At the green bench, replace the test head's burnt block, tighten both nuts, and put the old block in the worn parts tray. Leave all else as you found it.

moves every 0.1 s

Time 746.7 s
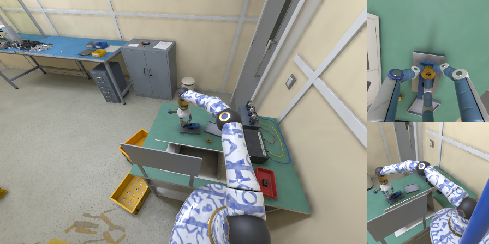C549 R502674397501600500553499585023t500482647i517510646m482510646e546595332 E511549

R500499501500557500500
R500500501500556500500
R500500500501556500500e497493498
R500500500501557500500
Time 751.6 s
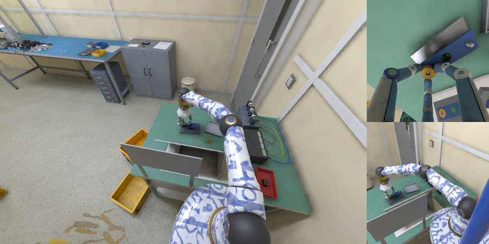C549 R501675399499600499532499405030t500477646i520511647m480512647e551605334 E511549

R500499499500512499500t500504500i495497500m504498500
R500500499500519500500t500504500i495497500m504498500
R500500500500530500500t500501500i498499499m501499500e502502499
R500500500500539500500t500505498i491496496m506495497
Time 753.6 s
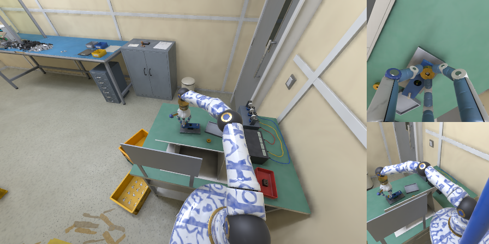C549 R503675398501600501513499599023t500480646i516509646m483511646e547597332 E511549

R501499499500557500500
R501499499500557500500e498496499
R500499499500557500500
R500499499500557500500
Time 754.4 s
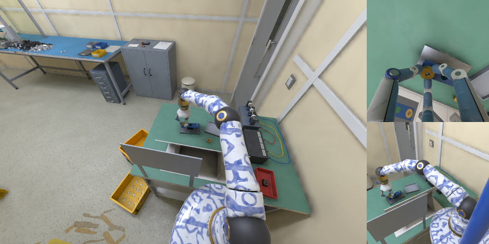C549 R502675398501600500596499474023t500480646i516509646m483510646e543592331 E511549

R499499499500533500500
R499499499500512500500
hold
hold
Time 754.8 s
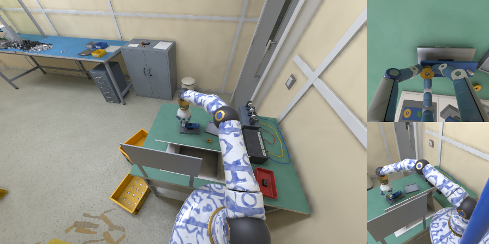C549 R502675398500600499584499446023t500480646i516509646m483510646e542590331 E511549

R499499499500496500500t500509496i488495494m511491493
R499499499500492500500t500503499i496498498m504497498
R499499499500482500500t500499500i501500500m500501500
R499499499500470500500t500499500i501500500m499501500e505505502
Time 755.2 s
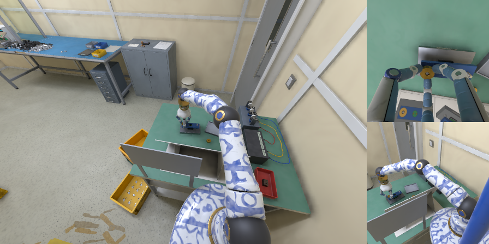C549 R502675398501600500591499458025t500479646i516510647m481510646e542591331 E511549

R499499499500457500500t500498500i501500500m499501500
R500500500500448500500t500498500i501500500m498501500
R499500500500444500500t500496500i505501499m496502500
R500500500499444500500t500497500i506502499e506508501
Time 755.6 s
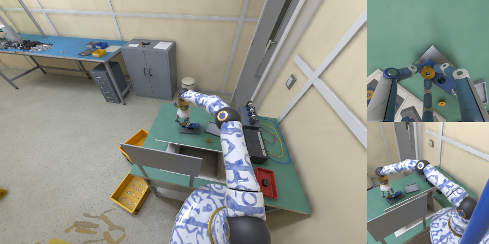C549 R502675398501600500596499528031t500476646i519512647m479512646e544593331 E511549

R501500500499443500500m497502500
R501500500500443500500t500499500i502501500
R500500499500443500500e507507501
R500499500500444500500
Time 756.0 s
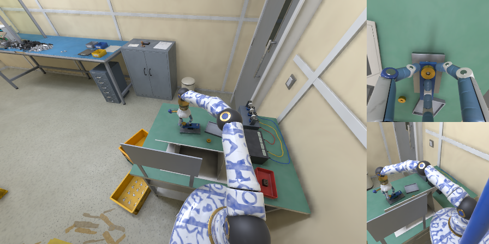C549 R502675398501600501542499591038t500474646i524513646m477513647e547596332 E511549

R500499501500444500500
R500500500500443500500
R500500499500443500500e505506501
R500500499500444500500
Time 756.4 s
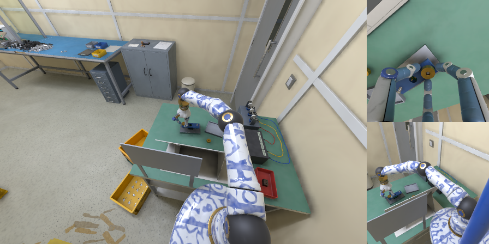C549 R503675398500600501460499592038t500473646i523513646m477513647e549598333 E511549

R500500500500444500500
R500500500500443500500e502507502
R500500500500443500500
R500500501500444500500
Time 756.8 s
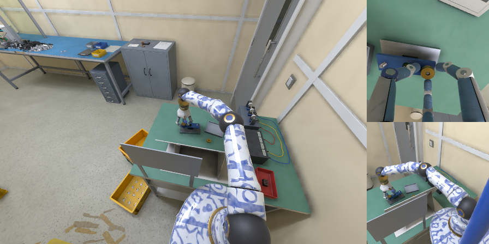C549 R503675399499600501405499531038t500473646i523513646m477513647e550600333 E511549

R500500500500444499500e501507501
R500499499500443499500
R500499500500443500500
R500500499500443500500
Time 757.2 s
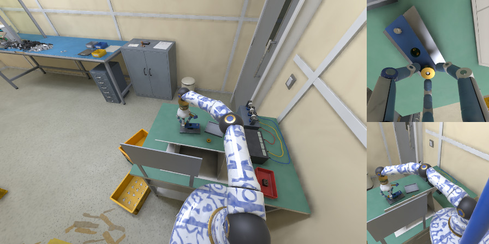C549 R502674399499600500414499450038t500473646i523513646m477513647e550602333 E511549

R500500499500444500500e503506501
R500500500500444500500
R500500501500443500500
R500500500500445500500
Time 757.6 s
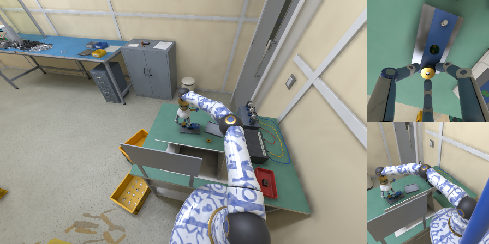C549 R502675399500600499481499402038t500473646i523513646m477513647e551604334 E511549

R500500500500455500500e502505500
R500499500500468500500
R500499500500480500500
R500499500501489500500
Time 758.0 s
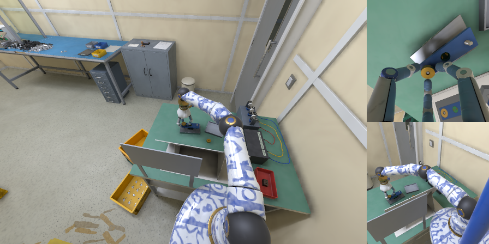C549 R501675398500600499532499405038t500473646i523513646m477513647e551605334 E511549

hold
R500500500500499500500
hold
hold
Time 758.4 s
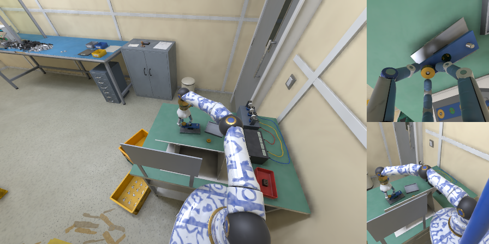C549 R501675398500600499536499407038t500473646i523513646m477513647e551605334 E511549

hold
R500500500500501500500t500504500i496498500m504498500
R501500500500502500500
R501500500500505500500t500504500i496498500m504498500
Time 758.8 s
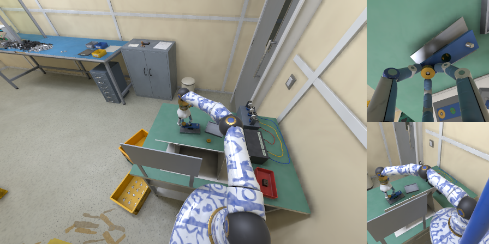C549 R501675398500600499533499406031t500477646i520512646m480512647e551605334 E511549

R501500500500507500500t500504500i496498500m504498500
R500500500500513500500t500504500i496498500m504498500
R500500500500520500500t500502500i496498500m502499500
R500500500500529500500i497499498m503498498e499499500
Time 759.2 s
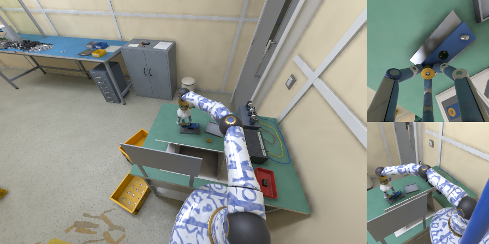C549 R502675399500600499510499400026t500479647i518510647m482511647e551605334 E511549

R500500500500538500500t500506497i491496495m509494495
R500500500500548500500t500511495i485493492m515490492e499499500
R500499500500555500500t500512494i483492491m516489491
R500499500500559500500i483492492m515490492
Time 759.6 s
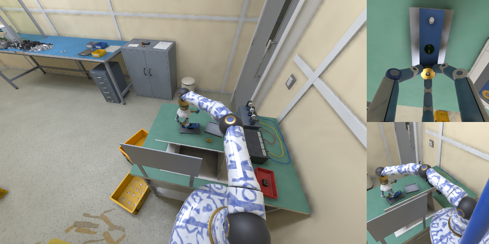C549 R502675399500600499440499420023t500481646i518509646m483510646e551604334 E511549

R499499500500560500500t500511495e499497499
R499499500500559500500
R500499500500559500500i483493492
R500499500500559500500e499496499
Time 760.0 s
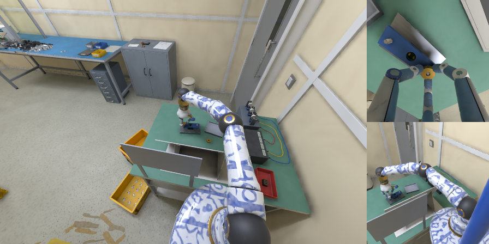C549 R503675399500600500400500496023t500481646i518509646m483510646e550602333 E511549

R500499500500559500500
R500499500500559500500
R500499500500560500500
R500499500500560500500e498496499
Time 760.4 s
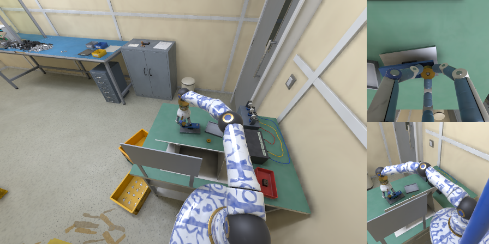C549 R503675398500600500434500575023t500481646i518509646m483510646e549599333 E511549

R500499500500559500500
R501499500500559500500
R501499500500559500500e498495499
R500499500500559500500
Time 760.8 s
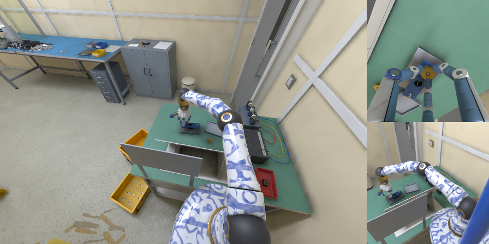C549 R503675398500600500515500599023t500481646i518509646m483510646e548597333 E511549

R500499500500560500500
R500499500500560500500e496494499
R500499500500557500500i483494492
R501499500500546500500
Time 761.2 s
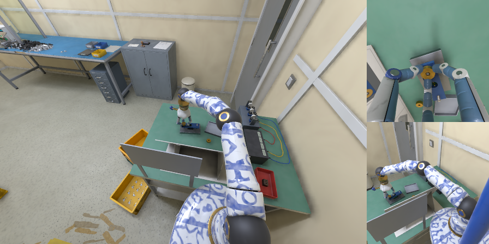C549 R502675398500600500584500554023t500481646i517509646m483510646e545595332 E511549

R501499500500534500500
R501499500500522500500
R500499500500514500500
R500499500500507500500
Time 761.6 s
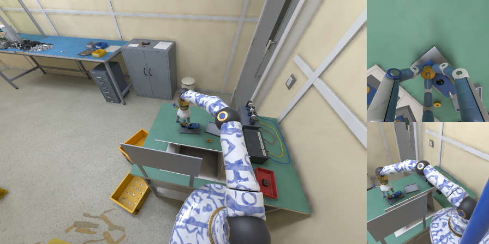C549 R502675398500600499596500526023t500481646i518509646m483511646e544593332 E511549

hold
Ri482495492
hold
R501499500501502500500t500513494i480494490m516488490e504500500
R501499500500507500500t500514494i479493489m518487490e502501500
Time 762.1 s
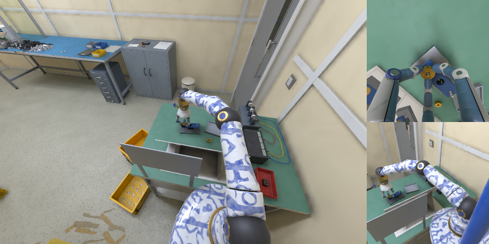C549 R502675398500600500597500525023t500481646i518509646m483511646e545593332 E511549

R501499500500513500500t500514493m518487489
R500499500500520500500i478493488
R500499500500524500500i478493489
R500499500500526500500
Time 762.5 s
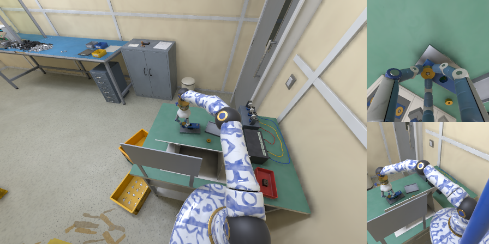C549 R502675398500600500600500499023t500480646i517509646m484511646e544592331 E511549

R500499500500525500500
R500499500500521500500t500515493m515484490e500500500
R500499499500516500500
R500499499500509500500i479496489m514481489
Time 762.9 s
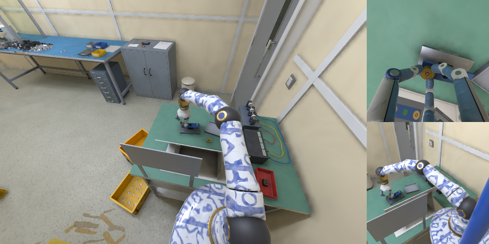C549 R502675398500600500595500468022t500481646i517507645m486514646e544592331 E511549

hold
R499499499500501500500i479498489m512479489
hold
Rt500511495i486495493m512486492
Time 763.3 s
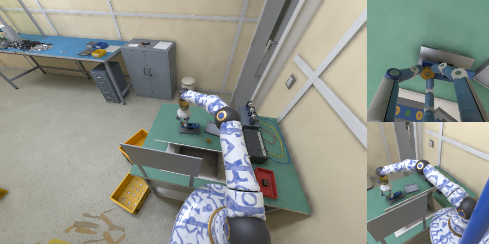C549 R502675398500600500594500465022t500481646i516507645m486514646e543592331 E511549

R499499499500497500500t500504498i494499498m503494498
R499499499500492500500t500499500i501500500m500501500
R499499499500483500500t500499500i501501500m499500500
R499499499500472500500t500498500i501501500m498501500
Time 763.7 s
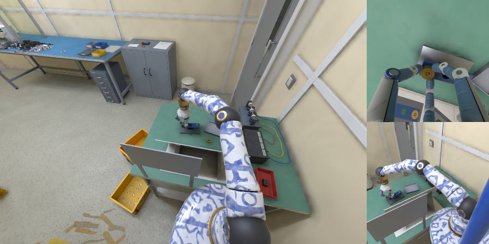C549 R502675398500600500598500478026t500479646i519508646m485515646e544592331 E511549

R500499499500461500500t500498500i501500500
R500500500500454500500t500496500i502500499m497502500
R500500500500451500500t500498500i502500499e505508503
R501500500500450500500
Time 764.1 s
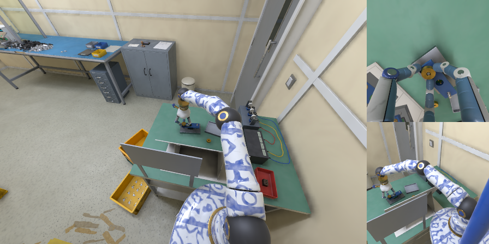C549 R502675398500600500591500541032t500475646i521509646m482517646e545594332 E511549

R501500500500450500500t500499500i502503500m497499500
R500500500500450500500i501503501m497498500
R500499500500451500500t500498500i501503501m497497500e504507502
R501499500500451500500t500499501i501502501m498498500
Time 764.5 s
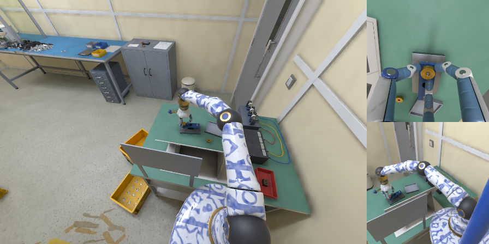C549 R502675398500600500539500592035t500474646i523512646m479515646e547596332 E511549

R501500500500450500500m498499500
R500500500500452500500t500499500
R499500500500459500500e503507501
R500500500500469500500i500501500
